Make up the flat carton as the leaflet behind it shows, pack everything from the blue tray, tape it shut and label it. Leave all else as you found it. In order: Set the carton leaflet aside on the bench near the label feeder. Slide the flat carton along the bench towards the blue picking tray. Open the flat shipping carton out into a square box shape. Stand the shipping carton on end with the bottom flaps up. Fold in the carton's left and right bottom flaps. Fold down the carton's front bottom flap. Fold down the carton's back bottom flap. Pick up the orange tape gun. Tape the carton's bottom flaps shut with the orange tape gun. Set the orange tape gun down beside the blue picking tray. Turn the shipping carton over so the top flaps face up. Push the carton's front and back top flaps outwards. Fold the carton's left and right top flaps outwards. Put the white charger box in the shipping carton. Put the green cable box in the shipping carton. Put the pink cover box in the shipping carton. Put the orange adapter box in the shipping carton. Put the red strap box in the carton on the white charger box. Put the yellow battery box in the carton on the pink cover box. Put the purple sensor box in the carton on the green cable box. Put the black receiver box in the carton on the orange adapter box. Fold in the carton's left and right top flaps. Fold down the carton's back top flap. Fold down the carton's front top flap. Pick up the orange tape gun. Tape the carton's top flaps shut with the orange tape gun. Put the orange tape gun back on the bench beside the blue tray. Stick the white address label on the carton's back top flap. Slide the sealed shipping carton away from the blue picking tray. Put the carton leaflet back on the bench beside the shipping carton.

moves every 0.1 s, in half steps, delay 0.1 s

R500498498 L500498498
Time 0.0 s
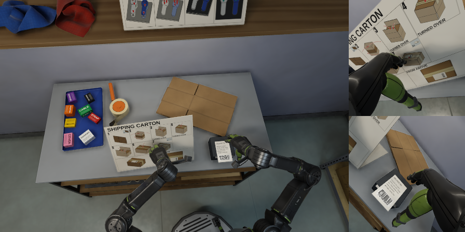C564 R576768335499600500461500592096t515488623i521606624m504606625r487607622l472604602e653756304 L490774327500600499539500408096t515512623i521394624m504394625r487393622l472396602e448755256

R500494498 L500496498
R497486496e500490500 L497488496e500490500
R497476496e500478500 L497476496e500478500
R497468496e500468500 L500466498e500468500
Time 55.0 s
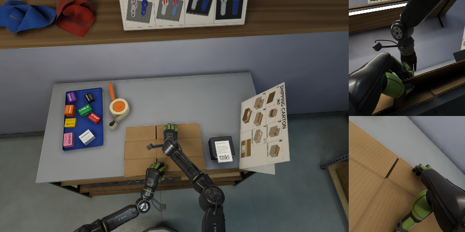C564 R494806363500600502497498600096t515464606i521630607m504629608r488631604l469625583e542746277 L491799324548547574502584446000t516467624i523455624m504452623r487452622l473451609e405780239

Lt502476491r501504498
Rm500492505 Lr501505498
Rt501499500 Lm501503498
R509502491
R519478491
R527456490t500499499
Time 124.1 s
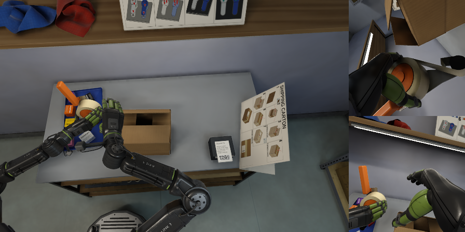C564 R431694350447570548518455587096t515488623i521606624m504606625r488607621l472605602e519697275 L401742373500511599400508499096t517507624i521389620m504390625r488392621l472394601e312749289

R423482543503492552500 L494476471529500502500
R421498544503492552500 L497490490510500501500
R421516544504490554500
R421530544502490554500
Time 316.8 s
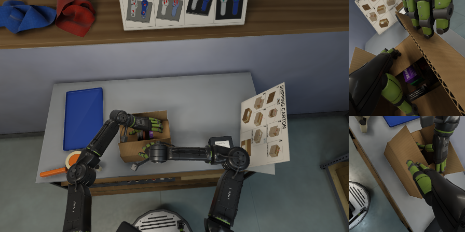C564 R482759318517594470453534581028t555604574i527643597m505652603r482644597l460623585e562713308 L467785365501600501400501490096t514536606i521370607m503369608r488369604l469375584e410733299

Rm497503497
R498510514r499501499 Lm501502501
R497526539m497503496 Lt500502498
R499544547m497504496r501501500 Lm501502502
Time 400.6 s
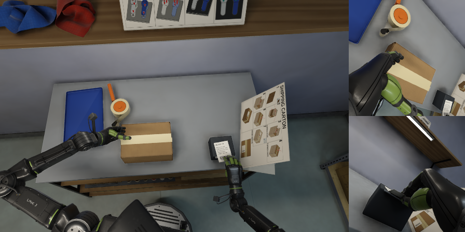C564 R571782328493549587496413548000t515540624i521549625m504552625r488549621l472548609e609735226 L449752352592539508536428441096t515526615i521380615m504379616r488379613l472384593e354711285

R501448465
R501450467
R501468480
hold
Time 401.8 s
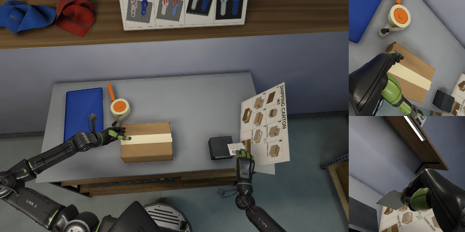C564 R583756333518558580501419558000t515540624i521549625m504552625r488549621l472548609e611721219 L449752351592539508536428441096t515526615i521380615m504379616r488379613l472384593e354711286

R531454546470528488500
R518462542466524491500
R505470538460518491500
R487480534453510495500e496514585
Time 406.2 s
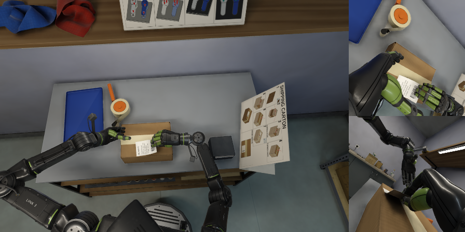C564 R480773345419558498442419499000t515540624i520550625m504552625r488549621l472548609e557774279 L448752352592538508536428441096t515526615i521380615m504379616r488379613l472384593e353711285

R512518498
hold
hold
R497494496501500496500t502510497i500499500m500498500
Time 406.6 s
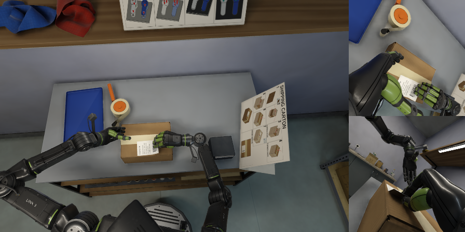C564 R481775345419559498441419499000t515539624i520550625m504552625r487550621l472548609e557774279 L448752352592538508536428441096t515526615i521380615m504379616r488379613l472384593e353711285

R495492497501500492500t501504499m500499500r500499500
R492490497500500488500t500499500i500501500m500501500r500501500l500501500
R492490497500500486500t500497500i500502500m500503499r500502500l500503500
R492494497500500474500t500495500i500508502m500505500r500504500l500505500
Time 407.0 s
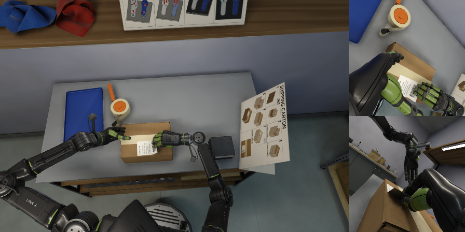C564 R480774345424565498435424498000t515538624i520550625m504553625r487551622l472549609e558772280 L448752352592538508536428441096t515526615i521380615m504379616r488379613l472384593e353711285

R492496497500500460500t500487500i500514500m500512500r500513500l499515501e524456529
R492498497501500453500t501485500i500518500l500518501e523446537
R492500497501500449500t501485500i500509498m500508500r500510500l500513500
R493502497501500449500t501487500i500505499l501505499
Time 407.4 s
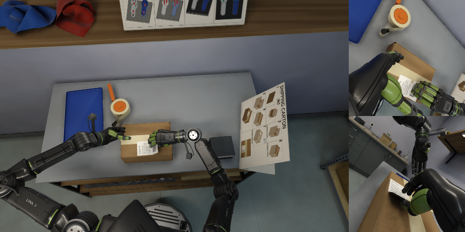C564 R478774345454589499411454498021t515529622i520565625m504565625r487564622l472567610e562762288 L448752352592538508536428441096t515526615i521380615m504379616r488379613l472384593e353711285

R496504499501500449500t501487501l501501499
R498506498501500449500t501488502
R497508496503500449500l500501500
R497512496501500453500t500490503
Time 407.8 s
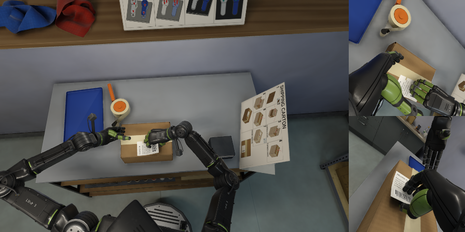C564 R477776345490600500400490497026t516524623i520565625m504565625r487565622l472567609e560749297 L448752352592538508536428441096t515526615i521380615m504379616r488379613l472384593e354711285

R500514498500500460500t499497502i500499500m500499500r500495500l500495500
R504512497501500476500t500504500i500497500m500498500
Rt500512497i500495499m500498499
R510514499t500513497i500494499m500497499r500497500l500498500
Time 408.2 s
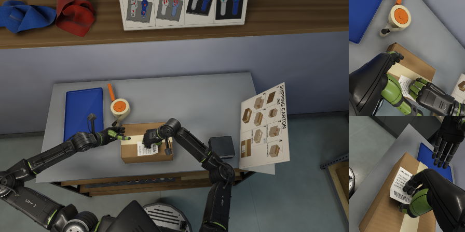C564 R477776345504600501400504498021t516527623i520564625m504563624r487561622l472563609e555743300 L448752351592538508536428441096t515526615i521380615m504379616r488379613l472384593e354711286

Rl500498500
Rr500499500l500499500
R506512497499498496500t499497501i500504501m500505501r500506501l499506501
R508512497499498494500t499484503i501516502m500516502r500514501l499515502
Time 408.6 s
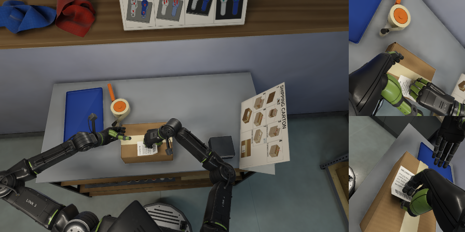C564 R478776345505600500400505498017t516531623i520562624m504564624r487562622l472565610e555743300 L448752351592538508536428441096t515526615i521380615m504379616r488379613l472384593e354711286

R510512499499500494500t499476502i501524501m500522501r500526500l499523501
R512510498499500494500t499476501i501526501m500521501l499520499
R510510497499500494500i500528501m499520501l501513498
R505512495499498494500t500494500i500524500m499517501r500505499l502505498
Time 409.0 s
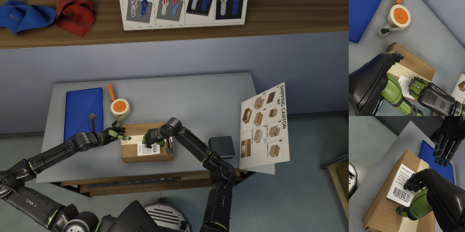C564 R481776345508600500400508498058t515507624i521578624m504583624r487586622l471587610e556742301 L449752351592539508536428441096t515526615i521380615m504379616r488379613l472384593e354711286

R501514496499498494500t500499500i500522500m499514501
R501514496499498494500i500520499m500511501l500503499
R503514495499500494500i500517499l500502499
R505516495499500492500i500515499m500506501
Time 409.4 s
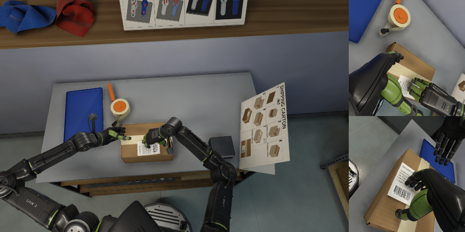C564 R481775345510600501400510498069t515507624i521591625m504590624r487587622l473587610e556741301 L448752351592539508536428441096t515526615i521380615m504379616r488379613l472384593e354711285

R505516495i500510499m500504501
R505516495499498492500i500507499m499502501
R505516495499498490500i500504499m499500501l499502499
R507516495499500490500i500501500m500498502
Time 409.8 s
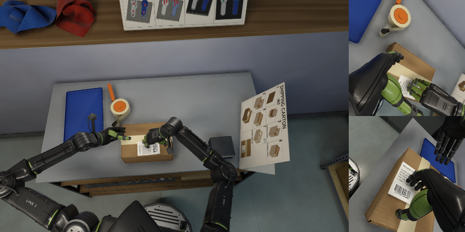C564 R482775345512599501401512497073t515507624i521596624m504593624r487587622l474585610e556741301 L448752351592538509536428441096t515526615i521380615m504379616r488379613l472384593e354711285

Ri500499501m500497502
Ri500497501m500496502l500502499
Ri500495501m500494502
Ri501494501m500493502
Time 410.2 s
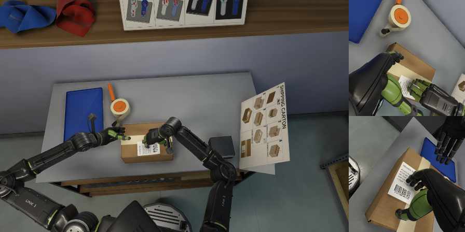C564 R482775345512599501401512498072t515507624i521595625m504592625r487587622l474582611e556741301 L448752351592538509536428441096t515526615i521380615m504379616r488379613l472384593e354711286

Ri501492501m500492502l499504499
R507510495i501491500m500492501
R503496492i500492500m500491501
R507488491i500497500l499503499
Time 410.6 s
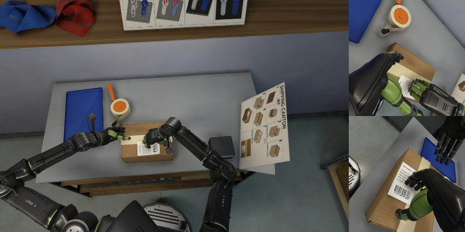C564 R482774345514599501401514498064t515507624i521586625m504586626r487587622l474584611e556740301 L448752352592538508536428441096t515526615i521380615m504379616r488379613l472384593e354711286

R521486495
R534492497i500501500m500502499
R538500497m500504499e525494492
R530508496
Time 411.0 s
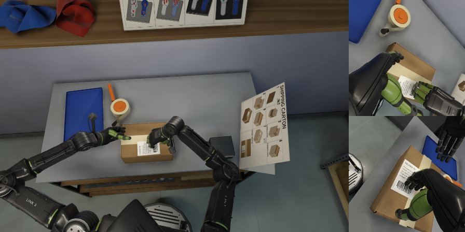C564 R489774344515599500401515498064t515507624i521586625m504585626r487587622l474583611e560739300 L448752351592538508536428441096t515526615i521380615m504379616r488379613l472384593e354711285

R518514497
R495514497
R475508497
R457506496
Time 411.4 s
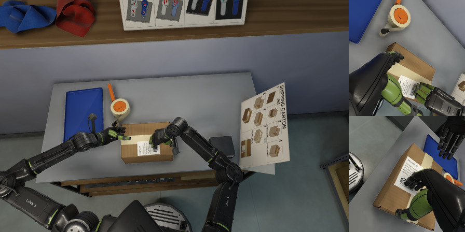C564 R486775344514599500401514498061t515507624i521582625m504585625r487587622l474583611e560740300 L449752351592539508536428441096t515526615i521380615m504379616r488379613l472384593e354711285

R447504495i499506500
R443504496i499507500m500503500
R443504494
R443506494i500508500m501503501
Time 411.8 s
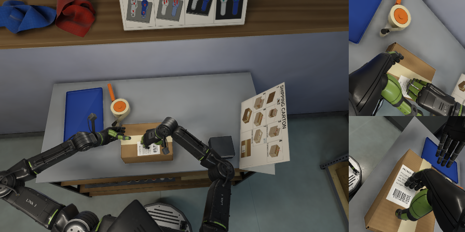C564 R474775344515599500401515498062t515507624i520582625m504586625r487587622l474583611e551739303 L448752352592538508536428441096t515526615i521380615m504379616r488379613l472384593e353711285

R443506494m501503501
R459490496i501509500
R488462498i500510500
R522438499i500502500m499500500
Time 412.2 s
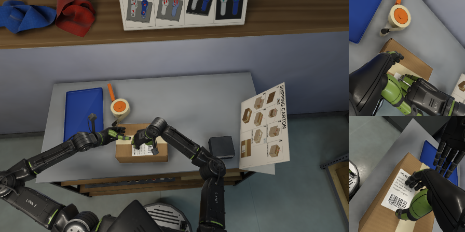C564 R468770344515599500401515497068t515507624i521592625m505588626r487587622l474583611e544737305 L448753352592538508536427441096t515526615i521380615m504379616r488379613l472384593e354711285

R550428497i500496500m499499500
R568428498m500498500
R573428500e546460495
R555444500
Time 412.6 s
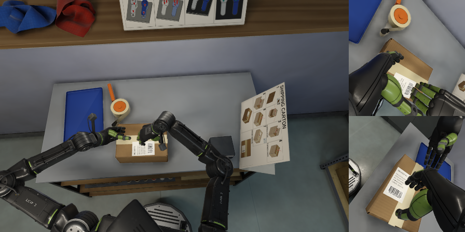C564 R482755344515599501401515498065t515507624i521587625m504587626r487587622l474583611e554730305 L449752351592539508536428441096t515526615i521380615m504379616r488379613l472384593e354711286

R526472500i500499500
hold
R500498498
hold
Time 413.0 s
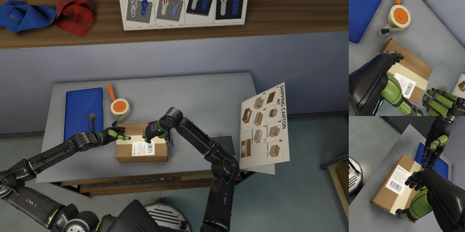C564 R484753344515599500401515497064t515507624i521586625m504586626r487587622l474583611e555728304 L448752352592538508536428441096t515526615i521380615m504379616r488379613l472384593e353711285

hold
hold
R505500495
hold
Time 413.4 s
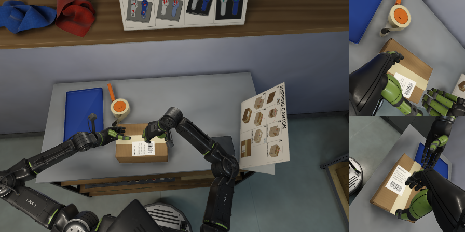C564 R484753344515599500401515497064t515507624i521586625m504586626r487587622l474583611e556728304 L448752352592538508536428441096t515526615i521380615m504379616r488379613l472384593e354711285

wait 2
Lt505497502i500499499
Lt533476506i502493495m500494500r499498499
Lt558446498i503486491m500483497r498491496l497498498
Lt560417479i505482486m500476492r496484492l494498498
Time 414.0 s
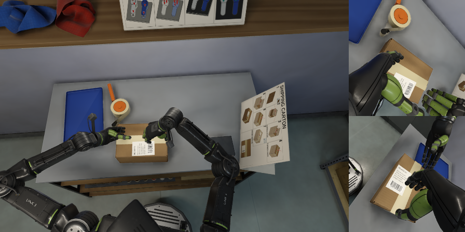C564 R484753344515599500401515498064t515507624i521586625m504586626r487587622l474583611e556728304 L448752352592538508536428441096t534516619i522376613m504376616r487378613l472384593e353711285

Lt528405461i504488491m501475486r496483489l491495494
Lt488417458i503491491r496486489l491494492
Lt475450475i501494494r498491492
Lt478478491m500498499r499496496
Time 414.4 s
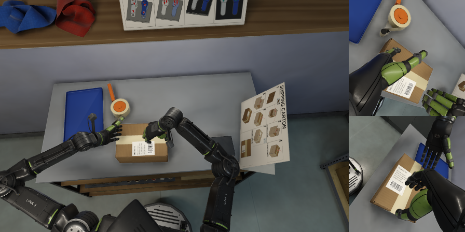C564 R484753344515599500401515497064t515507624i521586625m504586626r487587622l474583611e556728304 L448752352592538508536428441035t568404576i527358599m505348602r482357599l462381590e353711285

Lt489494499i500498498m500499500r500498498l498497496
R489508495 Lt493497500
R465530493500502500500 Lt496498499
R446544491500504500500
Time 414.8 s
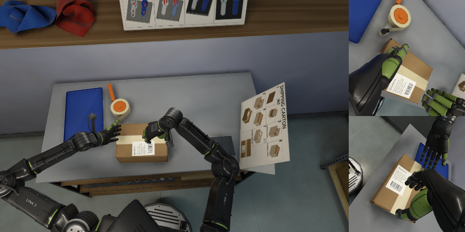C564 R482755344515599500401515498064t515507624i521586625m504586626r487587622l474583611e554730305 L448752352592539508536428441030t557397575i527356597m505347602r482355597l461380589e353711285

R440548492500504500500
R440548492502504500500
R442548490502504500500
R454544492500504500500
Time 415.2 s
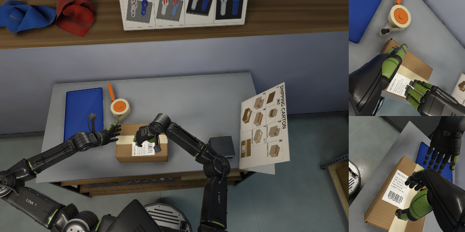C564 R467767342516599500401516501064t515507624i521586625m504586626r487587622l474583611e545735306 L448752352592538508536428441030t556396574i527356597m505347602r482355597l461380589e353711285

R473538494
R487534496
R495530497
R500522498
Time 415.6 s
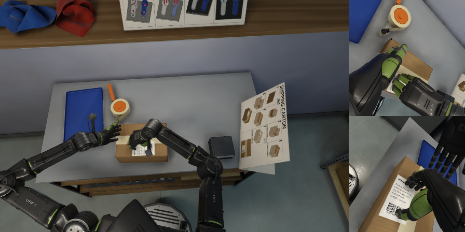C564 R463774342516599499401516502064t515507624i521586625m504586625r487587622l474583611e541738305 L448752352592538508536428441029t556396574i527356597m505347602r482355597l461380589e354711286

R504516497m499502500
hold
Ri500503501m499504500
Ri500504501
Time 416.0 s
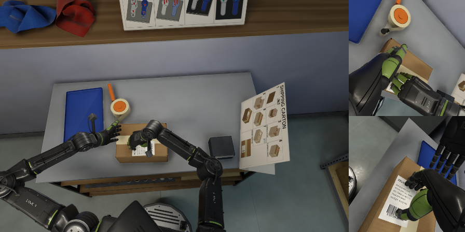C564 R462775342514599500401514502062t515507624i521584625m504584625r487587622l474583611e541739305 L448752351592539508536428441029t556396574i527356597m505347602r482355597l461380589e354711286

R506496497i500505501m500504501 L500490500500502500500
R508462497499502496500m500503501 L497476505500508500500
R510442499496510501500i500505500 L495472505500508500500
R516448498491524507500i500500499m500499500
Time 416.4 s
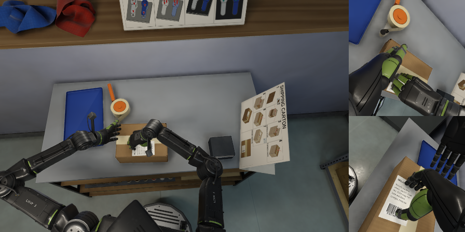C564 R463770342514599498401514504066t515507624i521588626m504588626r487587622l474583611e542736306 L448750353592538505534427440029t556396574i527356597m505347602r482355597l461380589e354710285

R524470497486536512500i500498500e534498495 L503492493
R530484498482542515500 L503496495
R532492499480546517500m500499500
R532494499478548519500i500499500
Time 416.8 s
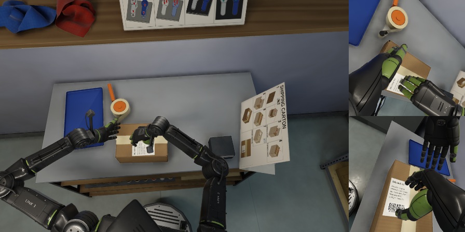C564 R467764342503599484405507529065t515507624i521587626m504587626r487587622l474583611e551738303 L447748352592538505533427440030t556396574i527356597m505347602r482355597l461380589e353710285

R532494497478548517500
R530492496480546517500
R530492496480546517500
R532494495478546517500
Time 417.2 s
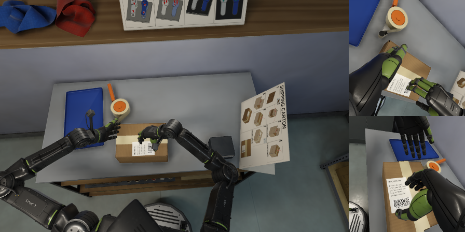C564 R473763341481594472420502560064t515507624i521586626m504587626r487587622l474583611e561744298 L447748352592538505533427440030t556396574i527356597m505347602r482355597l461380589e353711285

R532494495478548519500
R532494495480548519500
R532496495480546517500e540514470
R531496494478546517500
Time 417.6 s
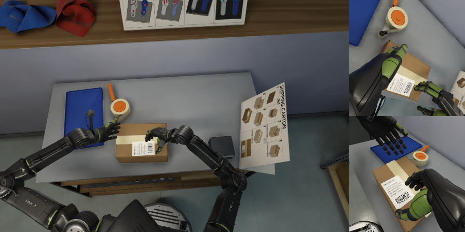C564 R479762341458585468446504584064t515507624i521586626m504587626r487587622l474583611e571749291 L447748352592538505533427440030t556396574i527356597m505347602r482355597l461380589e353711285

R529494494478546517500
R529494494478548517500
R529494492480548517500
R531496492480546517500
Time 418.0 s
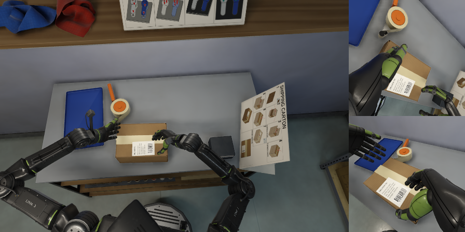C564 R484761340437573475478514596064t515507624i521586626m504587626r487587622l474583611e578752284 L447748352592538505533427440030t556396574i527356597m505347602r482355597l461380589e353711285

R531496492478546519500
R529494492478548519500
R527494492478548517500
R527494492480546517500
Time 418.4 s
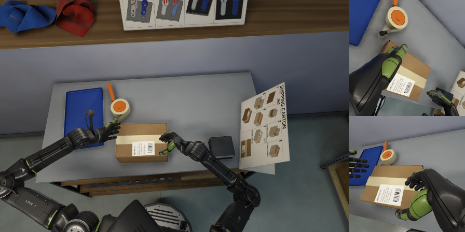C564 R491759339420559492513531594064t515507624i521586626m504587626r487587622l474583611e582756277 L447748352592538505533427440030t556396574i527356597m505347602r482355597l461380589e353711285

R529496490480546517500
R527496490478546517500
R527494490478548519500
R527494490478548519500
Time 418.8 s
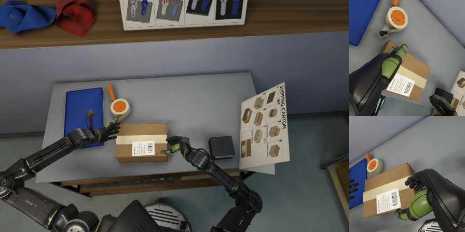C564 R496758339413548514539549578064t515507624i521586626m504587626r487587622l474583611e584760272 L447748352592538505533427440030t556396574i527356597m505347602r482355597l461380589e353711285

R525494490480546517500
R523492491480546517500
R523494491478548517500e491506505
R523494491478548517500
